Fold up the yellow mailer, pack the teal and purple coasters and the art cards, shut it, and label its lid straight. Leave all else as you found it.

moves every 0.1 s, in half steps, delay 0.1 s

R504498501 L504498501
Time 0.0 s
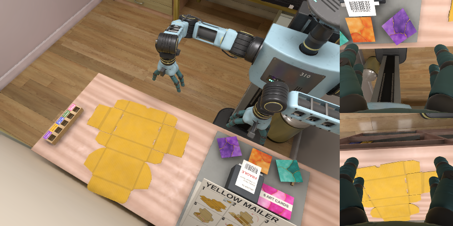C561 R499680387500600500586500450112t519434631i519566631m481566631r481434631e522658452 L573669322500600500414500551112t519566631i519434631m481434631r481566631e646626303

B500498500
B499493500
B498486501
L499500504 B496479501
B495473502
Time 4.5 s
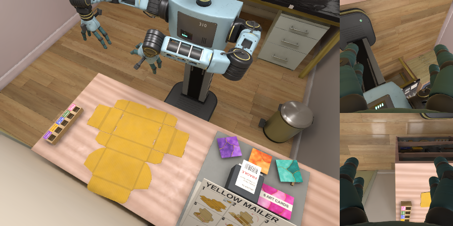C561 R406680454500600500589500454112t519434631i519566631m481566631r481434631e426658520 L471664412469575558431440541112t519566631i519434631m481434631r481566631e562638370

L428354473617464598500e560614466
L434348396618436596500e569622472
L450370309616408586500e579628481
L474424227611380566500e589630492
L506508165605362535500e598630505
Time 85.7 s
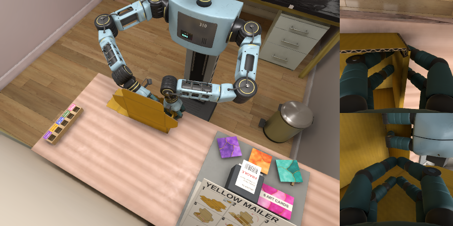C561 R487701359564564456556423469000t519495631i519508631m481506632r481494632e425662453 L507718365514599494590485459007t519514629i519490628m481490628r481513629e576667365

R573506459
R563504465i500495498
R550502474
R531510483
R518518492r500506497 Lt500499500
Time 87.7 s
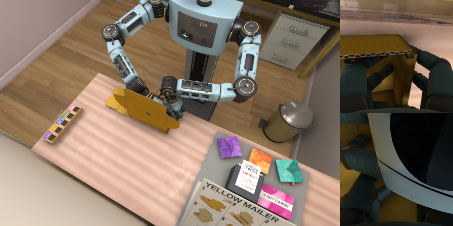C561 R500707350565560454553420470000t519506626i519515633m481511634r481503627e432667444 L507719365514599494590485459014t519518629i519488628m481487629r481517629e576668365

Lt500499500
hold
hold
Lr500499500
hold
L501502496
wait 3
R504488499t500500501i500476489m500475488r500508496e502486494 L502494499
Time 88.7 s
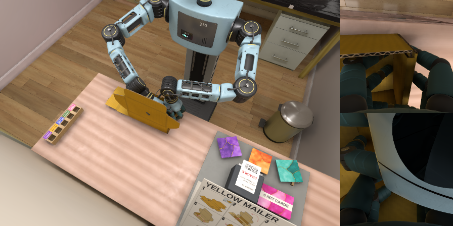C561 R500707350565560454553420470000t519506626i519515633m481511634r481503627e432667444 L507720365514599494590485459013t519517629i519487628m481487629r481516629e576668365

R497462503t500507496i500465480m500464478r500518488e494472500 L502486499
R465454524t500514490i500457470m500456467r500527478e475472526 L502470499t500501500i500497500m500497500r500501500
R425456551t500514490i500462475m500460472r500525481e453478562 L502456501t500503501i500494502m500494501r500503501
R397468579502502499500t500515489i500461473m500459470r500526480e442486590 L501442502t500504502i500493503m500493502r500504502e500460494
R383476592507504496500t500516489i500460471m500458469r500527479e442490603 L498436506500506500500i500494502r500504502e500450494
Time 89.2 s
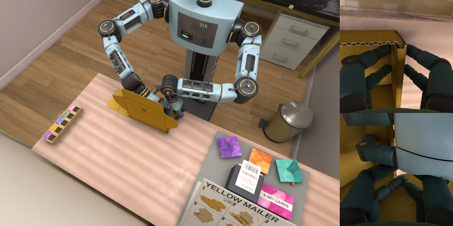C561 R491701356564562455554421470000t519503627i519511632m481510633r481502627e426662452 L507714364513599494590485459021t519519630i519483630m481482630r481518630e576665365

R380482597523516491500t500505496i500472482m500470480r500515489 L497440512504532501500t500502501i500496501m500496501r500503501e500452494
R382484598539526485500t500483503i500498495m500498494r500488501 L493450521510564501500t500501500m500498501
R384486598550536482500t500473504i500519499m500520498r500468504 L488462530516596502500t500501500r500502500
R384488598557540480500t500470504i500522500m500522499r500467504 L483470535517616505500
R382492596559544480500t500479502 L480474538517626506500i500499500
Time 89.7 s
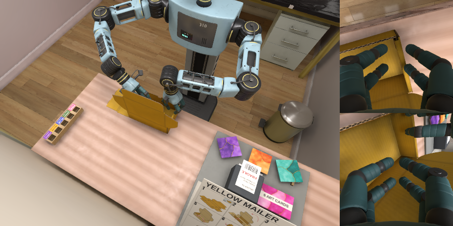C561 R467698375563566458539427443027t519479631i519522631m481522631r481479631e418659473 L505704368510599496564490424026t519522631i519479631m481478631r481522631e576658364

R381496593559546480500i500510500m500510500e488474578 L479478542515630506500
R379502591558548482500 L473486547513632507500
R378508588558548484500 L469496548510630509500
R380518587556548483500 L469504540508612508500
R383526585555550485500 L474508530506590508500e480502505
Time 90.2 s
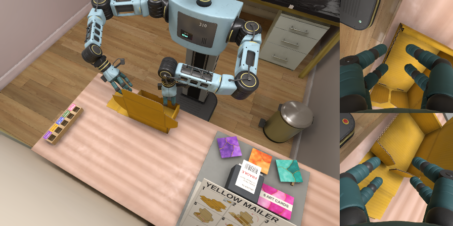C561 R443699392559573466507453412048t519468631i519532631m481532631r481468631e417655488 L499702377502600499482499402027t519522631i519478631m481478631r481522631e573658365

R390538583555552487500 L483506518503556505500
R400548584555552487500 L492504508501530502500
R419562582554552489500
R438572579550548490500 L502500501
R461566564541540494500
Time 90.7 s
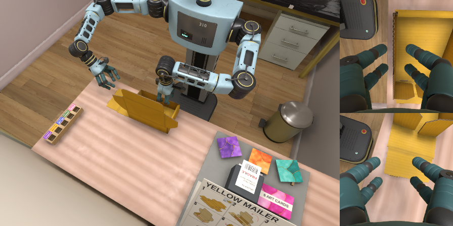C561 R424709409556579473471488405048t519468631i519532631m481532631r481468631e417655496 L496703379501600500458500409027t519522631i519478631m481478631r481522631e571658365

R477554548528528497500
R491532527517518498500
R496516514508508500500
R500506506
hold
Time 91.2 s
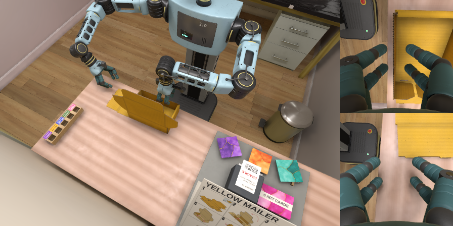C561 R421716415554581476459500409048t519468631i519532631m481532631r481468631e418656498 L497703379501600500459500409027t519522631i519478631m481478631r481522631e571658365

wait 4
L503498503
R504496501
hold
hold
R504498501
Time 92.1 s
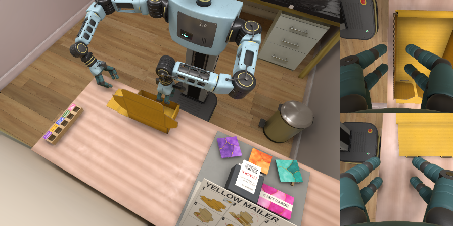C561 R421716415554581476459500409048t519468631i519532631m481532631r481468631e418656499 L497702379501600500459500409027t519522631i519478631m481478631r481522631e571658365

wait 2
R504498501 L508532502
R505498503 L512564503499502502500t500495500i500505500m500505500r500495500
R507498504500502500500 L514588504i500510500r500490500
R509498504 L512592503t500495500i500506500m500505500
R509498504 L508576502t500495500i500504500m500505500r500496500
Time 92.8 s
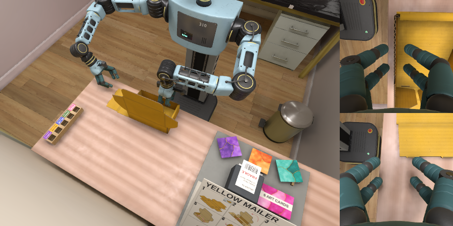C561 R421716415554581476458500409048t519468631i519532631m481532631r481468631e418656499 L498712379500600500458500409017t519518631i519484631m481482631r481516631e573663365

R509498504 L506556502t500495500i500504500m500505500r500496500
R509498504 L504532501t500495500m500505500r500496500
R509498504 L504516501t500495500i500504500m500505500r500496500
Lt500495500i500504500m500505500r500496500
L502502501502500499500t500495500i500504500m500505500r500496500
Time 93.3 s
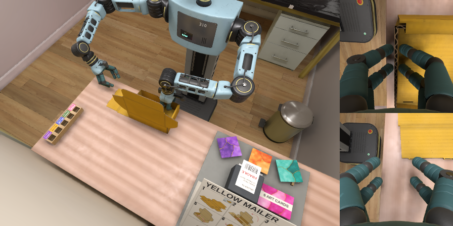C561 R423716416554581476458500409048t519468631i519532631m481532631r481468631e418656500 L498721379500600500458500409005t519510631i519489631m481489631r481510631e574667366

L502506501512500495500t500499500i500504500m500505500r500496500
L501512498521500489500t500501500i500504500m500505500r500501500
L501512498521500491500t500490496i500513494m500514493r500487494
R502498501 Lt500480489i500526484m500527483r500473483
Lt500474483i500535473m500535472r500464473
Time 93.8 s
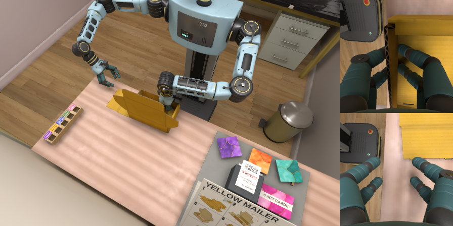C561 R423716416554581476458500409048t519468631i519532631m481532631r481468631e418656500 L498722379504599509458510410000t519507631i519493631m481493631r481507630e572668366

Lt500476484m500535472r500466474
hold
Lt500477486
Lr500467476
L504504501501500502500
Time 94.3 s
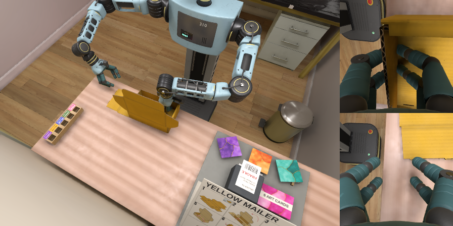C561 R423716416554581476458500409048t519468631i519532631m481532631r481468631e418656500 L498722379505599511458512410000t519505630i519493630m481494631r481506630e572668366

L504502501504500507500
L506500500507500512500
L508496500508500517500
L509492498509500521500
L509492498510500523500
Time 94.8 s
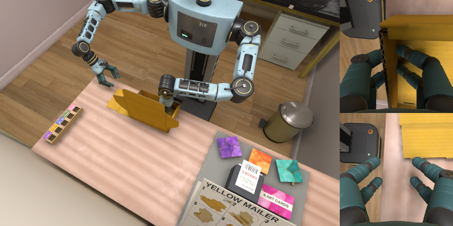C561 R423716416554581476458501409048t519468631i519532631m481532631r481468631e418656500 L498721379499599513457512410000t519505630i519493630m481494631r481506630e576669366

L509492498511500521500
R504498499 L508494500508500517500
R516498496 L506498500505500512500
R527498491 Le513498497
R538498487
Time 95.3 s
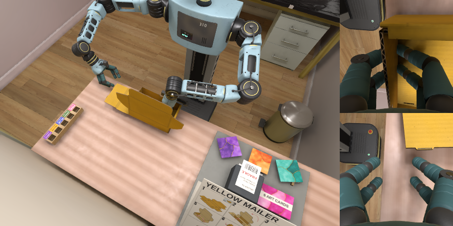C561 R424716416554581476458500409048t519468631i519532631m481532631r481468631e418656500 L499720379489598518456511411000t519505630i519493630m481494631r481506630e582670365

R543494486498496501500
R541478486487486501500
R539462485477474500500
R539458483469464500500
R537466483465458501500i500499501
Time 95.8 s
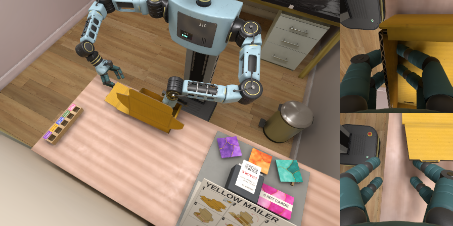C561 R430712413555579473464493407049t519468631i519533630m481532631r481468631e418656501 L499720379489598518456511411000t519505629i519493630m481494631r481506630e582669365

R532474481464456503500 L497502503501498498500
R526478480462456503500e496498484 L497506503500498494500t499478487i500535473m500536471r500467475
R520480478462456505500e496496483 L497510503497500489500
R518480478462458505500 L495512503495500488500
R519480476461458506500 L495514503493500486500
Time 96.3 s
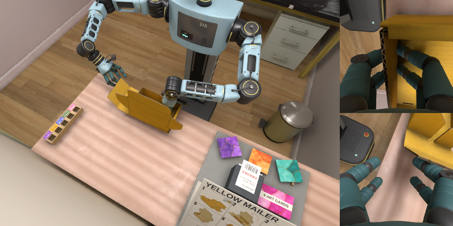C561 R436707409562573471493469405048t519468631i519532631m481532631r481468631e418655498 L499720379494598516456512411000t519505630i519493630m481493631r481506630e579668365

R519480476459460506500 L495514503493498486500
R521480474459460508500 L497514505493500486500
R522484473459462508500 L497514505493500486500
R522484471458462510500
R524484471458464510500
